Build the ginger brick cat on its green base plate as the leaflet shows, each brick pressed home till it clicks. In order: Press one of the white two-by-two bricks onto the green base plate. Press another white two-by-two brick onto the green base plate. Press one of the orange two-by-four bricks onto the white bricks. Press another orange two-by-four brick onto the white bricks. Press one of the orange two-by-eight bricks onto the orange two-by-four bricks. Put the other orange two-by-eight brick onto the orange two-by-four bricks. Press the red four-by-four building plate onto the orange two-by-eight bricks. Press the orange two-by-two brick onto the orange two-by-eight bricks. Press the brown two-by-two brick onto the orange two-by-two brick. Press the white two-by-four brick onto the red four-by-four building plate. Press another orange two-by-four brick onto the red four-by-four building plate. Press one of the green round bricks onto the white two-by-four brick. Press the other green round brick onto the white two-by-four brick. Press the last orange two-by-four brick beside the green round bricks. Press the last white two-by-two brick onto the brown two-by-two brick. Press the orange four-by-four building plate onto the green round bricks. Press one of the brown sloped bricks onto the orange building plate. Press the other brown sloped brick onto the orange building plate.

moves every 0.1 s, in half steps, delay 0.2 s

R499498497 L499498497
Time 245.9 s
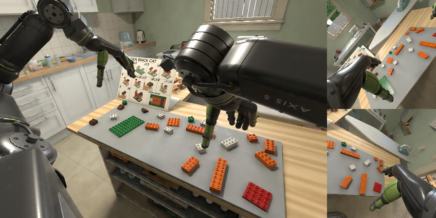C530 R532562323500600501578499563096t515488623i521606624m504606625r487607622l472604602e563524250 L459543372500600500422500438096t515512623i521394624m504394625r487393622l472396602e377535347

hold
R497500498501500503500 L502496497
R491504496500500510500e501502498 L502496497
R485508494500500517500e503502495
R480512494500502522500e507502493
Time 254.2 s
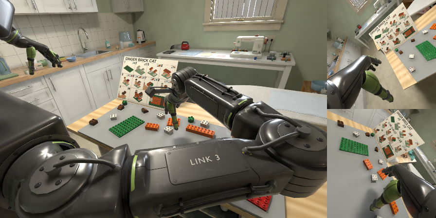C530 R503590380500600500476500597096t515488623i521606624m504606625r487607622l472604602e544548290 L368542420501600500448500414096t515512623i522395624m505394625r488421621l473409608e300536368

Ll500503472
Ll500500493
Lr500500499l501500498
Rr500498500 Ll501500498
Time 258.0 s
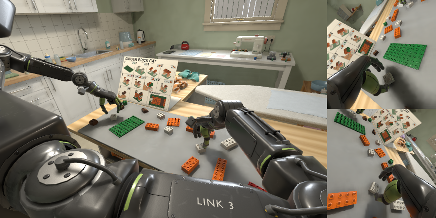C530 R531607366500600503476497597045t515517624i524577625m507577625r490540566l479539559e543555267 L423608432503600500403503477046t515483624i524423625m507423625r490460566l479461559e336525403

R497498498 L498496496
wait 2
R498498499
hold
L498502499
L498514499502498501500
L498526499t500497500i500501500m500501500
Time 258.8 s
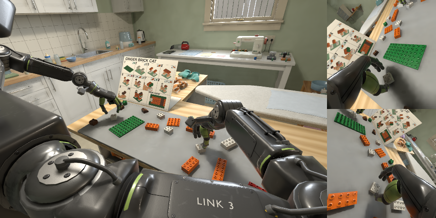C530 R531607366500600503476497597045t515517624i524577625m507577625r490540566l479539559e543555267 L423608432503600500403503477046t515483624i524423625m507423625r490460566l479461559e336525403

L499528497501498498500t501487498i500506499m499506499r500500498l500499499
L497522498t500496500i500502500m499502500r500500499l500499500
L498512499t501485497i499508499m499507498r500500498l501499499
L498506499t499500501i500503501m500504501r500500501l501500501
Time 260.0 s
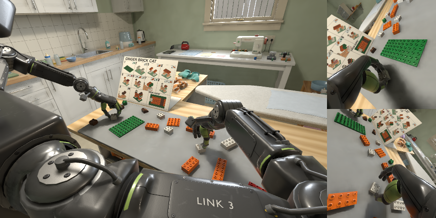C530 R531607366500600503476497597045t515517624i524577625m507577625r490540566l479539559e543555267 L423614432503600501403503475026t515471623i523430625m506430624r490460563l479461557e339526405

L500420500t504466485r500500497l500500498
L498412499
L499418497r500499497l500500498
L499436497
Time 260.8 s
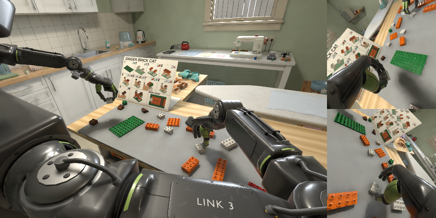C530 R531607366500600503476497597045t515517624i524577625m507577625r490540566l479539559e543555267 L423588432503600501403504475026t515471623i523431625m506431624r490459557l479460552e332520398

Lt503466485l500499499
Lr499499499
hold
L493498500500498500500
L483496507500496500500
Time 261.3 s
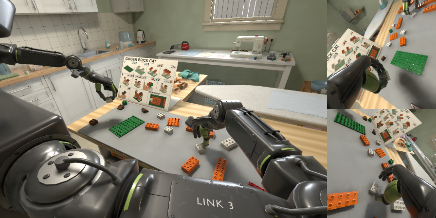C530 R531607366500600503476497597045t515517624i524577625m507577625r490540566l479539559e543555267 L423588432503600501403503476026t515471623i523431625m506431624r490458556l478459551e331520398

L469492513500494500500
L459490518500490500500
L448492522500488500500e468508480
L440492524499486502500
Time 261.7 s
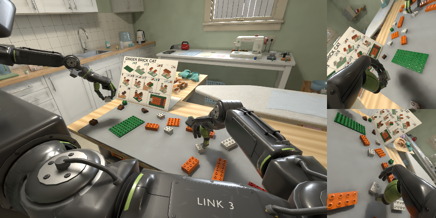C530 R531607366500600503476497597045t515517624i524577625m507577625r490540566l479539559e543555267 L420587434503600501404503473026t515471623i523431625m506431625r490458556l478459551e329521397

L435494523499484502500
L431498518502482501500
L431504516502482501500
L433508512499484502500e462536474
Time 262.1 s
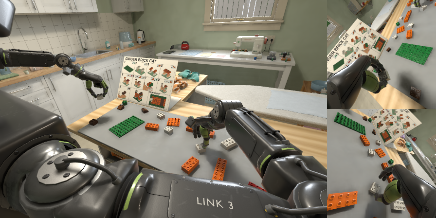C530 R531607366500600503476497597045t515517624i524577625m507577625r490540566l479539559e543555267 L407586439503600501407503463026t515471623i523431625m506431625r490458556l478459551e320525392

L438516508499484502500e465538473
L449522504501484503500e469550478
L458532498501486503500e472558481
L473538493499490502500e477560484
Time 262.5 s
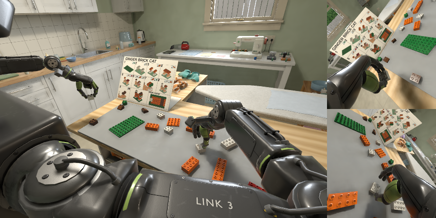C530 R531607366500600503476497597045t515517624i524577625m507577625r490540566l479539559e543555267 L393588442503600501413503451026t515471623i523431625m506431625r490458556l478459551e311534385

L486528493500494500500e486576493
L496514495e499596502
L508508496e505578506
L514524490499500502500e509534508
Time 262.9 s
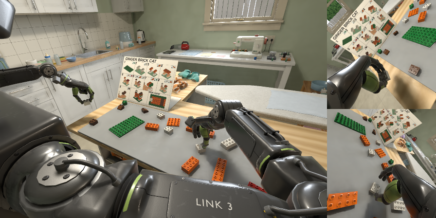C530 R531607366500600503476497597045t515517624i524577625m507577625r490540566l479539559e543555267 L386596442502600501417502444026t515471623i523431625m506431625r490458556l478459551e306549382

L533536484499502502500e517542514
L551536482499506502500e529564525
L567528481502510501500e543570532
L577520480502512501500e554568537
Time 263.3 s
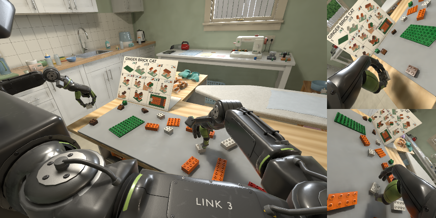C530 R531607366500600503476497597045t515517624i524577625m507577625r490540566l479539559e543555267 L390601440502600500417501444026t515471623i523431625m506431625r490458556l478459551e308563384

L582508479500514500500e559552541
L586500477500516500500e567542544
L585492476500518500500e568532542
L583486475500518500500e569522540
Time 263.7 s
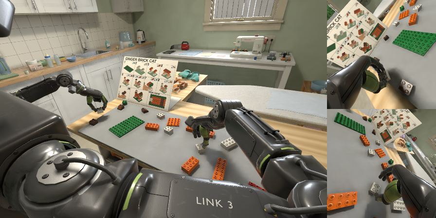C530 R531607366500600503476497597045t515517624i524577625m507577625r490540566l479539559e543555267 L404606437501600500413501451026t515471623i523431625m506431625r490458556l478459551e319577392

L576482475500516500500e567514537
L570480476500514500500e562506533
L562478477501514498500e558500528
L554478479501512498500e550498522
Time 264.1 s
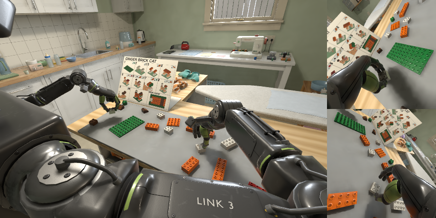C530 R531607366500600503476497597045t515517624i524577625m507577625r490540566l479539559e543555267 L425604431500600500407500464026t515471623i523431625m506431625r490458556l478459551e335582401

L541480482500510500500e541496518
L532484486500508500500e534498514
L522486489e525496510
L509492494498502499500
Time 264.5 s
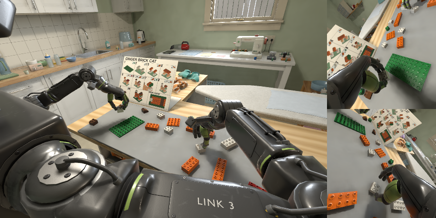C530 R531607366500600503476497597045t515517624i524577625m507577625r490540566l479539559e543555267 L437600427500600500404500473026t515471623i523431625m506431625r490458556l478459551e346582407

L501496498
L498498499
hold
hold
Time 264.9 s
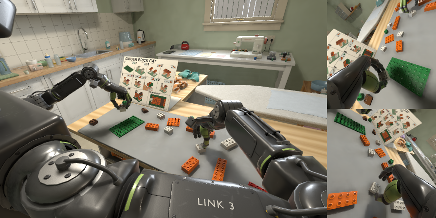C530 R531607366500600503476497597045t515517624i524577625m507577625r490540566l479539559e543555267 L440598425500600500403500475026t515471623i523431625m506431625r490458556l478459551e349581408

L502502497501496498500
L509506494501488498500
L520510489500480500500
L528514488502472501500
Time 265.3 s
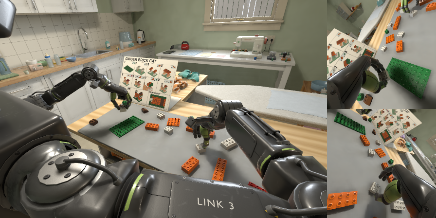C530 R531607366500600503476497597045t515517624i524577625m507577625r490540566l479539559e543555267 L441599425501600500403500474026t515471623i523431625m506431625r490458556l478459551e349582408

L532516486503466499500
L533518484502464497500
L533518484502466497500
L532518486501466498500
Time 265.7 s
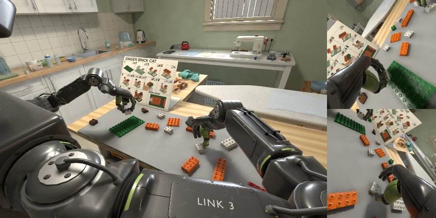C530 R531607366500600503476497597045t515517624i524577625m507577625r490540566l479539559e543555267 L447602423500600500411501455026t515471623i523431625m506431625r490458556l478459551e355584408

L532520486501466498500
L526520487504470498500
L517524490503480499500
L509528494500490500500
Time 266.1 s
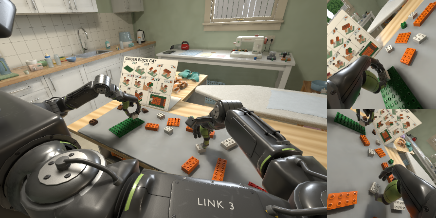C530 R531607366500600503476497597045t515517624i524577625m507577625r490540566l479539559e543555267 L455607419502600502428503431026t515471623i523431625m506431625r490458556l478459551e365589408

L501522498500496500500
L498512499
L498506499
hold
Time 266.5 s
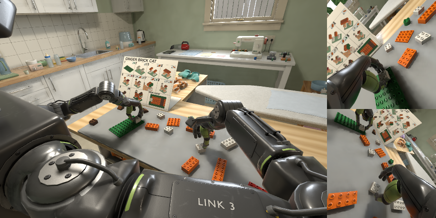C530 R531607366500600503476497597045t515517624i524577625m507577625r490540566l479539559e543555267 L457613418502600503433503426026t515471623i523431625m506431625r490458556l478459551e368593406

L498504499500500500500
hold
hold
R500512500 L491502499500496500500
R501524498500502500500t500501500 L488500499500494500500
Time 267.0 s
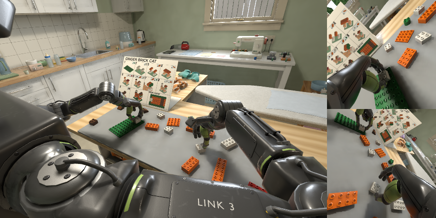C530 R531607366500600503476497597045t515517624i524577625m507577625r490540566l479539559e543555267 L457613418502600503433503426025t514471623i523431625m506431625r490458556l478459551e368593406

R499528497t500509499i500496499m500496499r500500499 L492502497
R498522499t500503500i500497500m500497500r500501500 L498504496500498500500
R498516499t501512498i500494499m500494499r500500499l500500499 L499502497
R497508501t500502501i500497501m500497501r500500501l501500500 L501502498
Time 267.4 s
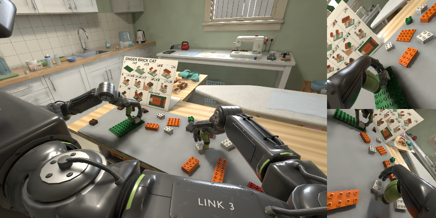C530 R532613366499600503477497597039t515521624i524575625m507575625r490540566l479539559e543556267 L457613418502600503436504424025t514471623i523431625m506431625r490458556l478459551e368593406

R497502501i500496500m500496500 L499502502
R498500499t499496501i500496500m500496500l500500501 L496502502
R498500499i500495500m500495500 L494502501
Ri500496500m500495500 L493502500
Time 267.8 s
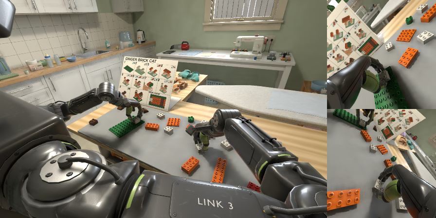C530 R532615366500600503477497597031t515524624i524571625m507571625r490540566l479539559e543557268 L457613418502600503436503423025t514471623i523432625m506431625r490458556l478459551e369593405

R496494499t500499500i500496500m500495500 L496502499
R496488499i500495500m499500500 L498504499
R497476501i500495500m500501500 L498508499
R498466499t500504500i500499500m500498500r500500499 L497514498
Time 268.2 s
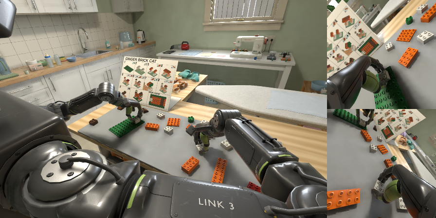C530 R532615366499600503477497597030t515521624i524566625m507566625r490540567l478539560e543557267 L457613418502600503436504423025t514471623i523431625m506431625r490458556l478459551e368593405

R498456499t502519496i499493498m500491497r500500498l501500498 L497518501498500503500
R499452502t503533489i498487495m499484494r500500497 L497520501495500504500t505466485r500499500
R499462502t504540484i497481492m499482491r500500497l501500497 L496518499500500500500
R499476502m499482491r500500497 L497520498505500496500
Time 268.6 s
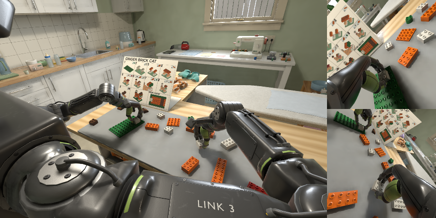C530 R531607366500600503477497597027t515523624i524565626m506565625r490540565l479539559e543556267 L457614418501600503436503423025t514471623i523432625m506431624r490458556l478459551e368594405

R499486502i497479492m499480491r500500497l501500497 L497520498500500500500
Rt504538484r500500497
R499498502r500500497l501501498 L497518501497502505500
Rr500500497l500500498
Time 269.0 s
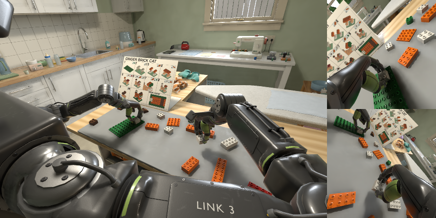C530 R531602366500600503477497597025t515524624i524564625m507565625r490540562l479539556e543554267 L457614418504600505436506423025t514471623i523431625m506431624r490457556l478459551e367594405

hold
Rr500501497l500500498
hold
hold
R498500503t505539484r499501499l500501499
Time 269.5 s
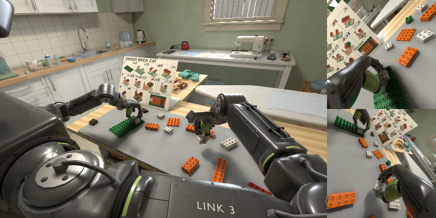C530 R531602366500600503477497597025t515524624i524564625m507565625r490540558l479539553e543554267 L457614418502600504436505424025t514471623i523432625m506431624r490457556l478459551e368594405

R499500504
R499500504
Rr500502499l500501499
hold
hold
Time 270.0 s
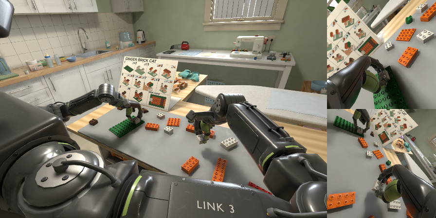C530 R531602366500600503477497597025t515524624i524564625m507565625r490541557l478541552e543554267 L457614418502600504436505424025t514471623i523432625m506431624r490457556l478459551e368594405

R484500506500496500500 L497510498t502482494i499509497m500509497
R465500515500494500500e504494515 L497504498t500501500i500501500m500501500
R440502524500490500500 L496502499t500502500i500498500m500498500e501494503
R417502533500484500500 L497500498t500504500i500496500m500496500e498494503
R403502535500482500500 L497496498t500510500i500492500m500492500r500501502l500501501
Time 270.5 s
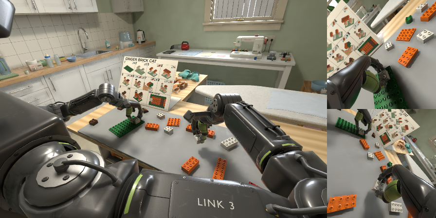C530 R528603368499600503475497597025t515524624i524564625m507565625r490543556l478541551e544554269 L457614418502600504436504424027t514472623i523431625m506430625r490457556l478459551e368594405

R401502534500482500500 L496486499t501511500i500491500m500492500r500500504l501503503
R398504534500480500500 L494472501t501507501i500497501m500497501r500501504l501502505
R402504537503482499500 L488460504t501502501r500502507
R401504538502482501500e490500581 L462456513498500499500i500502500
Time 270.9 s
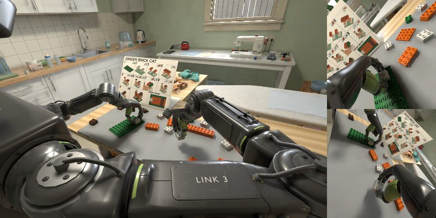C530 R509604375499600502462497593025t515524624i524564625m507565625r490543556l478541551e545554282 L456613418501600503435503424043t514481624i523423625m506423625r490458558l478460552e368593406

R402504537500482500500 L434462525497500501500m500501500r500501504l500499503
R400502536500480500500 L417474533r500500502l500500504
R400504536500480500500 L410484532499500502500
R402504537502482501500 L410488532498500503500r500500501
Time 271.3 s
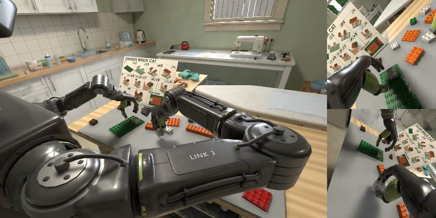C530 R487605384499600502450497586025t515524624i524564625m507565625r490543556l478541551e542555300 L449605422501600502436503424045t515483624i523424625m506423626r490460565l479461556e362589407

R402504537502482501500e461500585 L414490533
R405504536502482501500 L426490529e423472481
R406504535501482498500 L438492523
R410506532501482498500 L458492515499500502500
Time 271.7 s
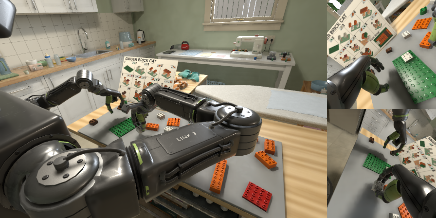C530 R468606392498600502439497579025t515524624i524564625m507565625r490543556l478541551e535556319 L431603428500600501436501424045t515483624i523424625m506423625r490460566l478461560e343584405

R417514528502484501500 L477496506
R442518521502490501500 L491494503
R469522510502496501500
R487516501
